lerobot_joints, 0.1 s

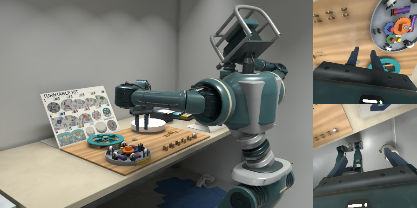R joints 123 73 -91 126 -63 109 -123, 306 -293 263, -1 0 -100, 0 -100 0, 110. L joints 95 45 -94 100 -87 89 40, 471 196 115, 0 0 -100, 28 96 0, 35. Torso joints 385. Base. Camera -626 1130 531, 71 -67 -20, -68 -73 1
{"right_j1.pos": 123.0, "right_j2.pos": 73.4, "right_j3.pos": -91.1, "right_j4.pos": 126.2, "right_j5.pos": -62.8, "right_j6.pos": 108.6, "right_j7.pos": -122.6, "right_grip.pos": 100, "left_j1.pos": 94.6, "left_j2.pos": 44.6, "left_j3.pos": -93.8, "left_j4.pos": 100.4, "left_j5.pos": -87.1, "left_j6.pos": 88.7, "left_j7.pos": 39.5, "left_grip.pos": 32, "t1.pos": 384.6, "forward.pos": 0.0, "left.pos": 0.0, "turn_left.pos": 0.0}

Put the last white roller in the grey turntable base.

{"right_j1.pos": 123.0, "right_j2.pos": 73.5, "right_j3.pos": -91.0, "right_j4.pos": 126.3, "right_j5.pos": -62.8, "right_j6.pos": 108.5, "right_j7.pos": -122.7, "right_grip.pos": 100, "left_j1.pos": 94.7, "left_j2.pos": 36.9, "left_j3.pos": -92.8, "left_j4.pos": 101.7, "left_j5.pos": -86.2, "left_j6.pos": 89.2, "left_j7.pos": 52.8, "left_grip.pos": 32, "t1.pos": 384.6, "forward.pos": 0.0, "left.pos": 0.0, "turn_left.pos": 0.0}
